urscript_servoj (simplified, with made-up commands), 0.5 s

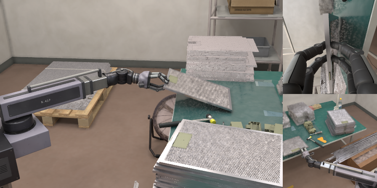R joints 2 27 72 -80 -44 -98, 801 -191 117, 70 -70 -12, -9 9 -99, 2, tips 18 -10 146, 18 8 145, -18 8 146, -18 -9 147. Torso joints 597. Camera -289 -1531 872, 51 74 -43, 81 -58 -3
servoj([0.0312, 0.027, 0.072, -1.3923, -0.7646, -1.7018])
rq_move(251)
set_thumb([0.018, -0.010, 0.146])
set_index([0.018, 0.008, 0.145])
set_middle([-0.018, 0.008, 0.146])
set_ring([-0.018, -0.009, 0.147])
set_torso([0.597])

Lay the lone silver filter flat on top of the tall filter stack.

servoj([0.0308, 0.027, 0.072, -1.3846, -0.7654, -1.7043])
rq_move(255)
set_thumb([0.018, 0.022, 0.126])
set_index([0.018, -0.033, 0.117])
set_middle([-0.018, -0.033, 0.116])
set_ring([-0.018, 0.037, 0.111])
set_torso([0.656])
